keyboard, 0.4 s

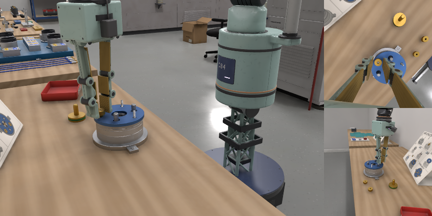R -155 281 722, 0 100 0, 55 0 83, 33. Camera 1231, 0 37 93, 100 1 0

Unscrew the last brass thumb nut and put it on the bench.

> e36
